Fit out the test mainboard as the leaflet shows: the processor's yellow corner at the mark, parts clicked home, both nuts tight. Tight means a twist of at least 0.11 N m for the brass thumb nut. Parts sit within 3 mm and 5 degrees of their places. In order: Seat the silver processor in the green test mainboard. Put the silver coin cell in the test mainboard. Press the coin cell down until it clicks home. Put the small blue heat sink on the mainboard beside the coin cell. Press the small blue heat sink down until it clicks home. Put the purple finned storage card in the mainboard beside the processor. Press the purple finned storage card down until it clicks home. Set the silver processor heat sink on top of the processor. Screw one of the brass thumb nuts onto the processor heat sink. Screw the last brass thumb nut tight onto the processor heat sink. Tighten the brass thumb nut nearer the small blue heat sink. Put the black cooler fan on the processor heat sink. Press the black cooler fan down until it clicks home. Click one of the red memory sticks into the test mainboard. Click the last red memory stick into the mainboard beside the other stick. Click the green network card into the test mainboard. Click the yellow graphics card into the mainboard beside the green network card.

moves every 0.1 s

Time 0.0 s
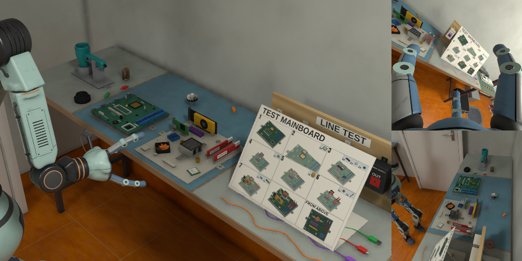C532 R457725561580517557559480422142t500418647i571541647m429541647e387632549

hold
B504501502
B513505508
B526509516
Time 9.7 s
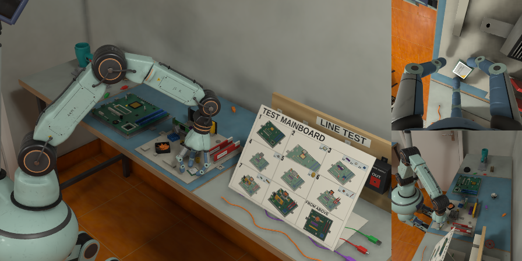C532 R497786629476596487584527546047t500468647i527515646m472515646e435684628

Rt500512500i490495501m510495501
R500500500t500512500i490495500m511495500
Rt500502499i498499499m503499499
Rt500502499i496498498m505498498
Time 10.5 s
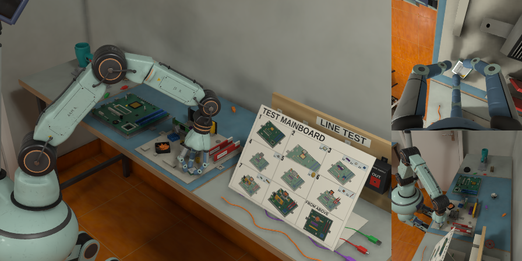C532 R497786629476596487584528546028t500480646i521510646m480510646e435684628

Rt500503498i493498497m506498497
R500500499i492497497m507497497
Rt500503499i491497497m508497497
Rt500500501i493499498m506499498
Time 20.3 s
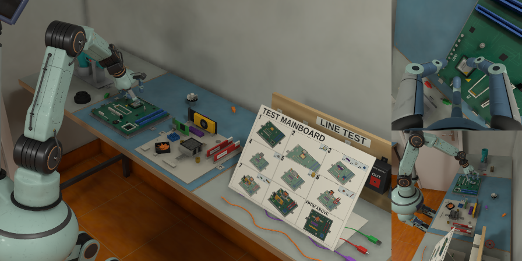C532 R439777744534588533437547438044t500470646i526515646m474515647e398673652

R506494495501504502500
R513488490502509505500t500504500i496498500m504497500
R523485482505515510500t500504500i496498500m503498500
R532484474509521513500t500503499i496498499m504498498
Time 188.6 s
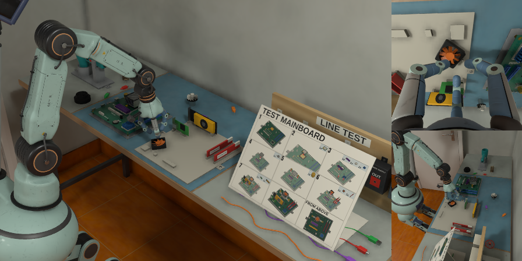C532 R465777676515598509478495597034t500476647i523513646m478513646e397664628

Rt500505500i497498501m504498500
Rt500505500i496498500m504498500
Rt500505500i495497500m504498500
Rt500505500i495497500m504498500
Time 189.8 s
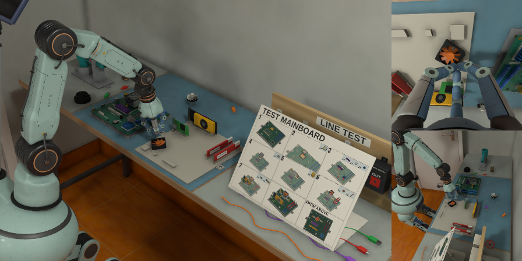C532 R465777676515598509478495597003t500493647i509505647m490506647e397664628

R503491495497504506500t500472500i523513499m478513500
R505492493496505509500t500465500i529516500m472516500
R506498492495506511500m479512500
R505504494496505508500
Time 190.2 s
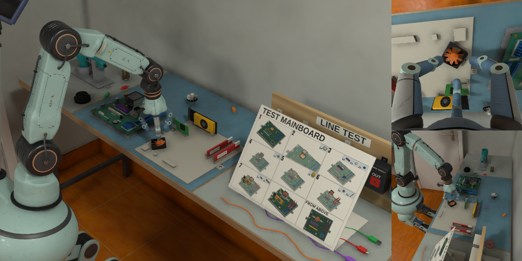C532 R466774673503600503485498599065t500458647i535520647m465520647e401666630

R503507497
R500506499499501501500
hold
R500501500
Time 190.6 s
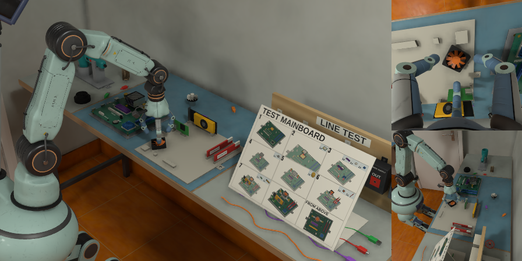C532 R467777672500600501488499599075t500454647i539522647m461523647e404667632

hold
hold
R501508500
R502516500
R503519500500501500500
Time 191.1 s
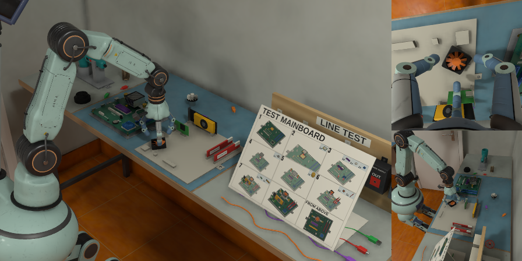C532 R467780672500600501488499599075t500454647i539522647m461523647e405668633

R502518500
R500514500
R500509500
hold
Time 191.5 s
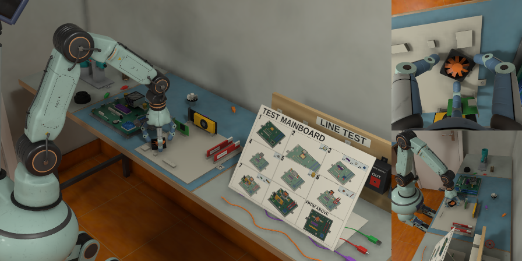C532 R467786672500600501489499599075t500454647i539522647m461523647e408670635

R500501500
hold
hold
Rt500505500i495498500m504497500
hold
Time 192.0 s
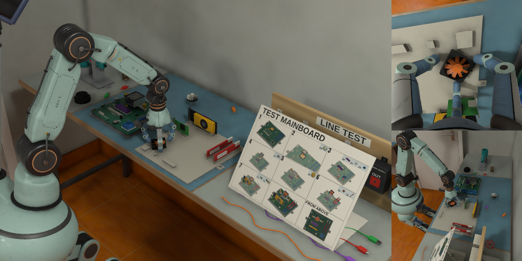C532 R467786672500600501489499599071t500457647i538522647m462522647e408670635

Rt500505500m504497500
Rt500506500i495497500m505497500
Rt500506500i495497500m505497500
Rt500506500i495497500m505497500
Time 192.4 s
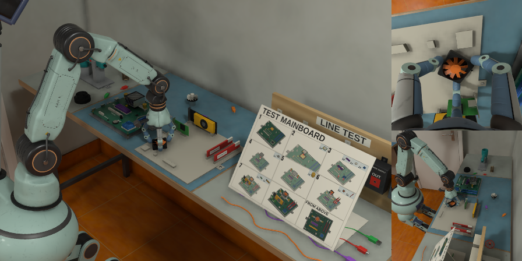C532 R467786672500600501489499599060t500463647i534519647m466519647e408670635

Rt500502499i498499499m502499499
Rt500505498i493496498m506497498
Rt500506498i491495497m509496498
hold
Rm508496498
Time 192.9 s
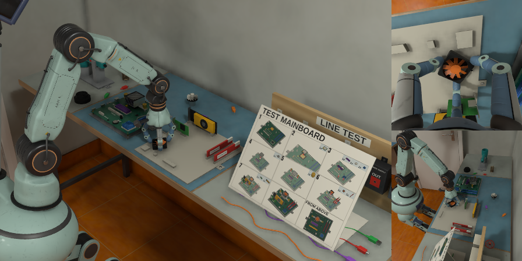C532 R467786672500600501489499599059t500464646i533519647m467519647e408670635

Ri492496498
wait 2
R497491506501498499500
R493482514502496497500
R489481523506494491500
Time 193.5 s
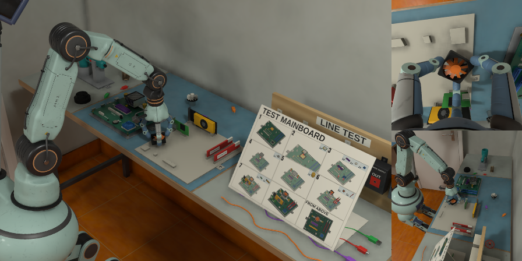C532 R466782676504600503485498599059t500464646i533519647m467519647e406668634

R486484530511492486500
R484487532515491483500
R483489532516491483500
R482488536515490485500
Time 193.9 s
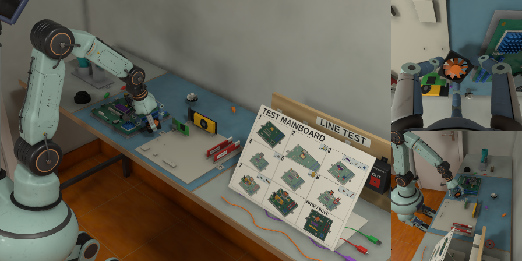C532 R459776691526593525470483594059t500464646i533519647m467519646e395663628

R481487542512489488500
R479487549507487493500
R478487554502486498500
R478488555498486501500
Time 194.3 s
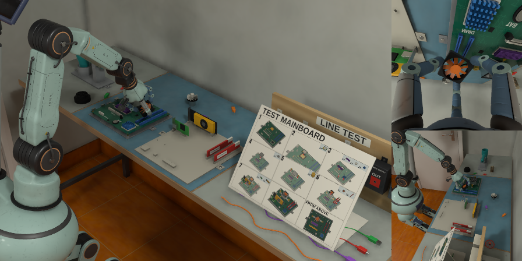C532 R451770713527589538451479585059t500464646i533519647m467519646e393663628

R479490553493487504500
R483492546486489508500
R486494539481490511500
R488496535480491512500
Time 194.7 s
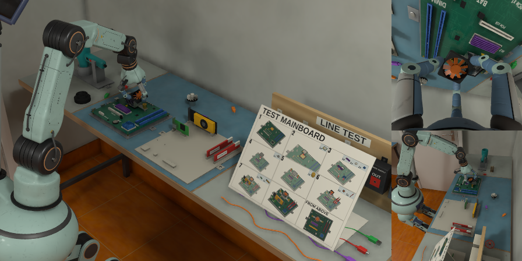C532 R443767731511597520439491579059t500464646i533519647m467519646e399670643

R488497533481492511500
R489500530486493508500
R490503526491493505500
R493507516495495502500i491497498
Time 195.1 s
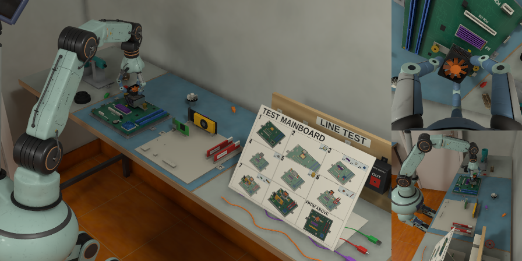C532 R438768743499600501432499573059t500464646i533519647m467519646e405682662

R498510507
R500507501
R500503500
hold
hold
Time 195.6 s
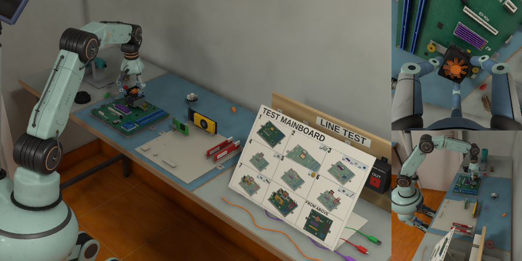C532 R437770744500600500431499573059t500464646i533519647m466519646e405685665

hold
R501501500499499502500
R501504500495497504500
R501506499494496505500i492496498m509497498
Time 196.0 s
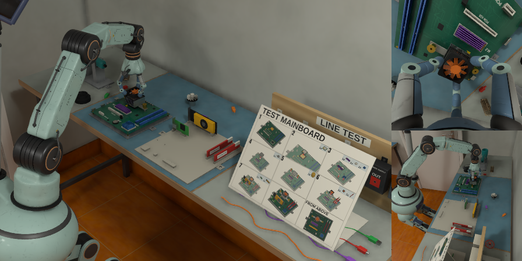C532 R438772743496600496429500571059t500464646i533519647m466519646e407687667

R500506500
R500504500
R500503500499500500500
R500504500499500500500
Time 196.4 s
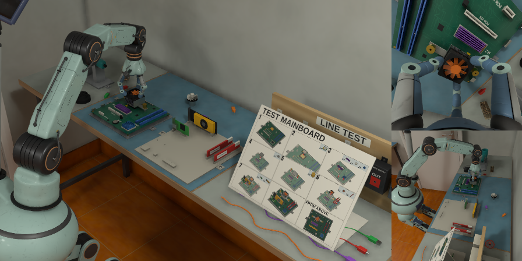C532 R438773743494600494428500570059t500464646i533519647m467519646e408689668

R500500500500500500500
hold
hold
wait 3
R500498499499500500500
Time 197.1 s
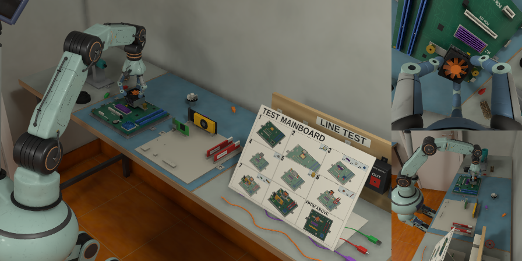C532 R438773743494600495428500570059t500464646i533519647m467519646e407689668

R500496499
hold
R500498500
hold
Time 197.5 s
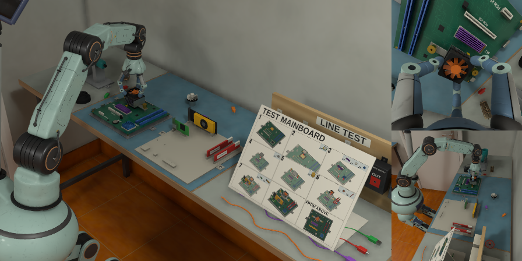C532 R438771743494600494428500570059t500464646i533519647m467519646e407689668

hold
hold
R500501500
R500502501501501501500
R500504501
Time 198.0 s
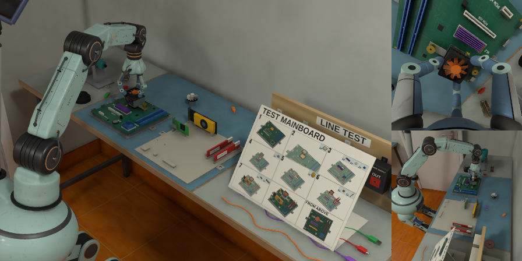C532 R438772743493600495429499570059t500464646i533519647m467519646e408689668

R500505500i491497498
R500504500
R500504500
hold
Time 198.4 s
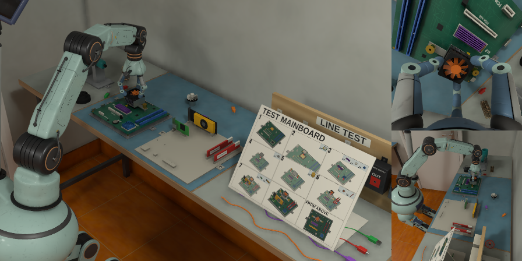C532 R438773743493600495429499570058t500464646i533519647m467519646e408689668

R500500500
hold
hold
hold
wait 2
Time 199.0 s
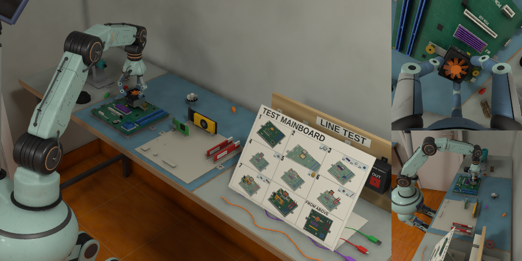C532 R438773743493600495429499570059t500464646i533519647m467519646e408689668

R500497499
R500495499
hold
R500498500
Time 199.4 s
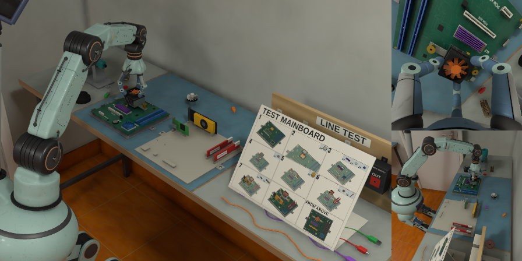C532 R438772743493600495429499570059t500464646i533520647m467519646e408689668

hold
hold
hold
R500501500501500499500
R499502500502499498500
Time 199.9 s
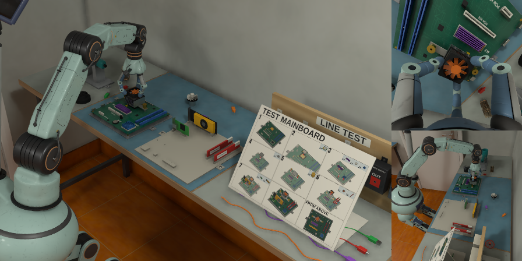C532 R438771743494600495429499570059t500464646i533520647m467519646e408688668

R499502500503499498500
R500502500
R500503500
R500503500
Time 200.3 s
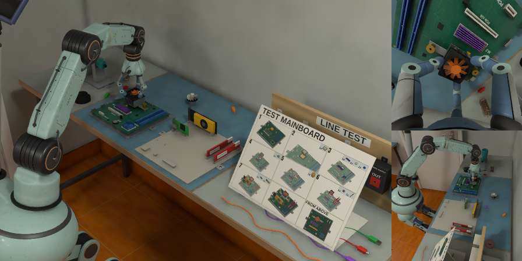C532 R438772743496600498428498570059t500464646i533520647m467519646e407687667

R500503500
hold
R500502500
R500500500
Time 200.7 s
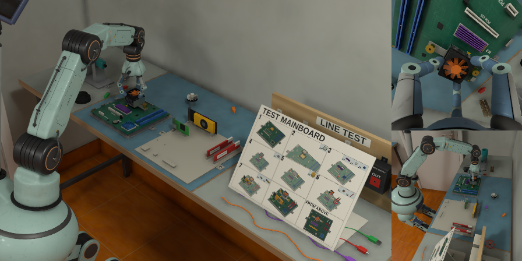C532 R437773743496600498428498570059t500464646i533520647m467519646e407687667

hold
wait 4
R501501500
R501501499
R501501499500500501500
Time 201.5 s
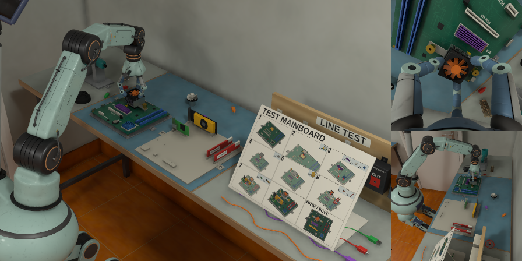C532 R438773743496600498428498570059t500465646i533520647m467520646e407687666

hold
R500501500500500500500
hold
hold
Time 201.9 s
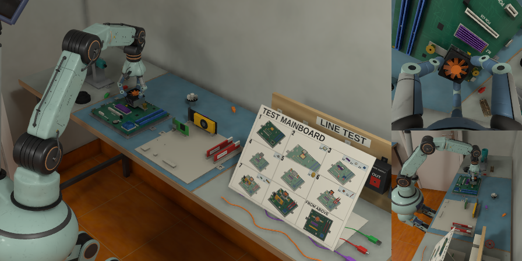C532 R438773743495600498428497570059t500465646i533520647m467520646e407687666

Rt500502499i495499499m504498499
Rt500501500i500500501m501500500
Rt500498500i502501500m498501500
Rt500497500i502501500m497502500
Rt500497500
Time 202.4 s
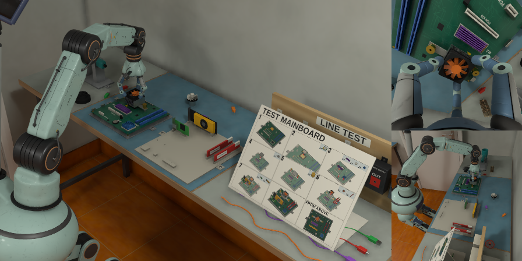C532 R438773743495600498428498570063t500463646i535520647m465521646e407687666

hold
R500496500501500499500t500498500m501499500
R500489500501500498500t500498500m501499500
R500487499501500498500
